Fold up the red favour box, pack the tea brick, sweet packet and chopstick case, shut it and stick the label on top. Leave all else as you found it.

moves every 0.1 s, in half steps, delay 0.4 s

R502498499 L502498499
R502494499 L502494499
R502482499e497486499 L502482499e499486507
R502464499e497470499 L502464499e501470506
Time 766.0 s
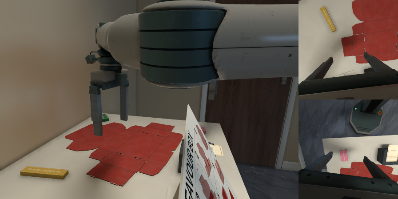C513 R577548471500600500460500408128e635490533 L472555388500600500540500592128e511496312

R501446497e497452499 L503446498e500452504
R503434496e495442498 L503434498e500444504
R503432496e495440498 L503432496e500440504
R502434499e497440499 L501432497e499440507
R502438499e497442499 L502438499e499442507
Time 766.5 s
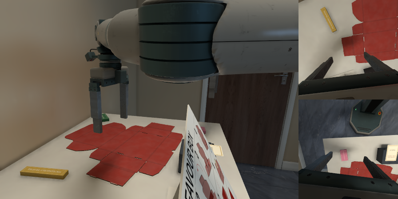C513 R577545471500600500460500408128e635488533 L472552388500600500540500592128e511494313

R502442499e497444499 L502440499e499444507
R502442499e497444499 L502442499e499444507
R502440499e497444499 L502440499e499442507
R502444499e497446499 L502446499e499444507
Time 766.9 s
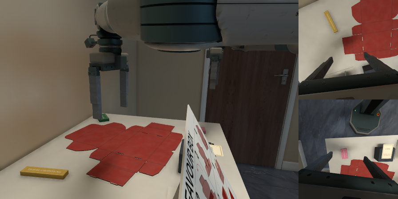C513 R577534471500600500460500408128e634479533 L472542388500600500540500592128e511485312

R502456499e497454499 L502458499e500454504
hold
Re497488499 Le500488504
hold
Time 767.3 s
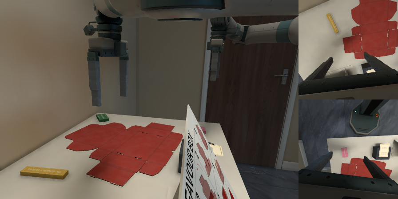C513 R577525471500600500460500408128e635470533 L472533388500600500540500592128e511476312

hold
hold
R503498496
L503496498
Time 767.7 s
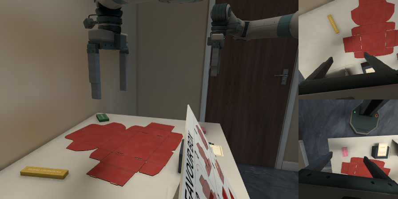C513 R577521471500600500460500408128e635464533 L472529388500600500540500592128e511470312

B501501499
B506505497
B515511492
B526519487
B535526482
B543531478
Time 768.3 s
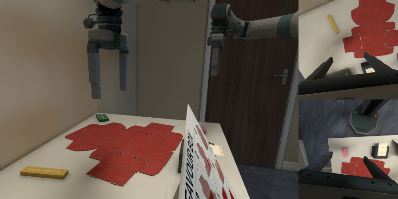C513 R577521471500600500460500408128e635464533 L472529388500600500540500592128e511470312

B548535475
B552537473
B552538473
B552536473
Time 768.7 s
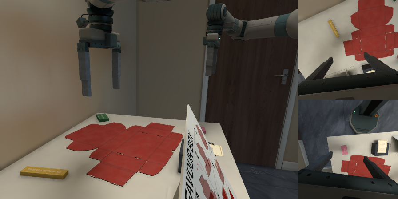C513 R570521472500600500457500410128e629464531 L463529392500600500543500590128e498470315

B548535475
B544531477
B536527481
B528520485
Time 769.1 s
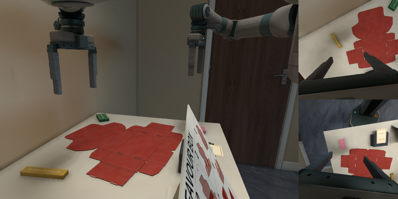C513 R553521473500600500450500413128e616464528 L439529401500600500550500587128e470470322

B518514490
B509506495
hold
hold
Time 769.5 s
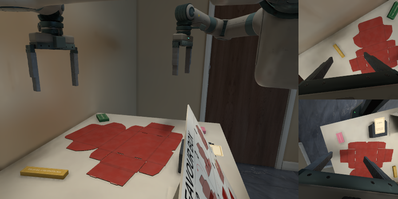C513 R537522475500600500445500417128e605464526 L419530411500600500555500583128e445470330

hold
hold
hold
hold
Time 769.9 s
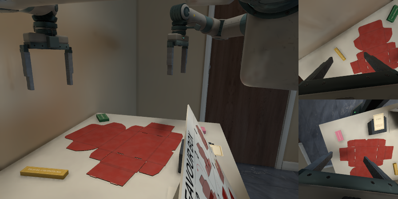C513 R534521476500600500443500418128e602464526 L415529414500600500557500582128e438469332

hold
hold
hold
hold
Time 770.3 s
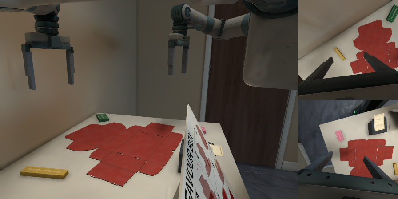C513 R534521476500600500443500418128e602464526 L415529415500600500557500582128e439470333

hold
hold
R502498496
R504500492497502500500
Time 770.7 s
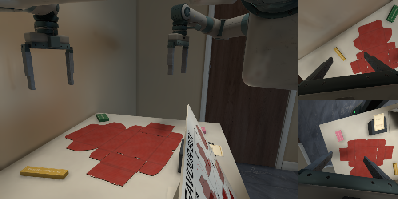C513 R534521476500600500443500418128e602464526 L415529414500600500557500582128e439470333

R504500483493504498500
R503502476487508498500
R504504468483512499500
R505504456477516498500e507506502
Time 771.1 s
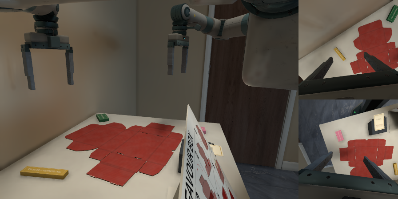C513 R534521476500600500443500418128e602464526 L415529415500600500557500582128e439470333

R506504448472522495500e510506502
R506500440468526493500e510506502
R504498431461530491500e508508501
R504494424457534489500e511510501
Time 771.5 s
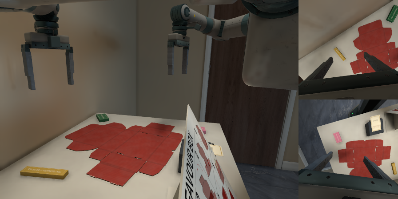C513 R534522473501600495440496420128e602465526 L415529415500600500557500582128e439470333

R500486416453540488500e514514501
R496476412447546484500e517514501
R490466411444550480500e517516501
R482456410438556476500e518518500
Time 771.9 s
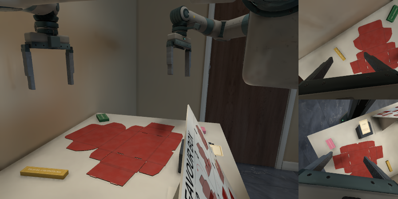C513 R535523465502598478430486430128e604466526 L415529415500600500557500582128e439469333

R471444417436560473500e521520500
R461432423432566469500e523522499
R450422435429570463500e523522499
R435414451424574457500e523522499
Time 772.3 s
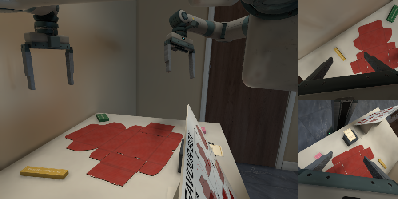C513 R535520452502588453415476453128e607467526 L415529415500600500557500582128e439470333

R420408471422578451500e526522499
R405408493418582446500e528518500
R393410522416584440500e531518500
R384418551410586437500e530520498
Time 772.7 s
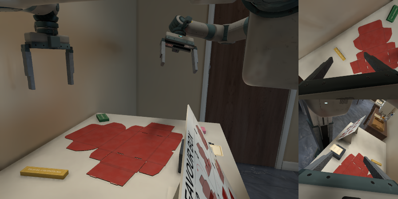C513 R529511439493567426402482493128e610470526 L415529415500600500557500582128e439469333

R377430583406588433500e529522497
R375448616404590429500e534520497
R377474649401590426500e534518497
R386502675399592423500e536520496
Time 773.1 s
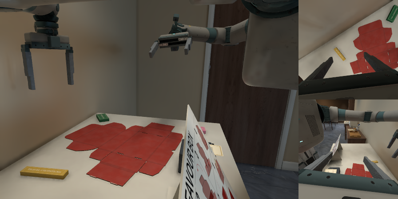C513 R516497436472535411408516536128e615472526 L415529415500600500557500582128e439470333

R399534700394594422500e535522494
R421568716392594421500e535520494
R447602725389596421500
R473626719386592424500
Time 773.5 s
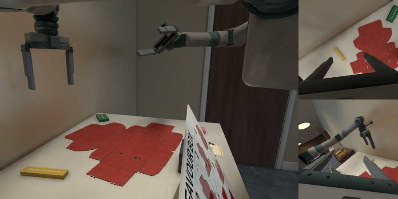C513 R496487452438509422447569549128e620475526 L415529415500600500557500582128e439470333

R492634698384588428500
R502630663378582436500
R505622630374576444500
R511620600371574449500
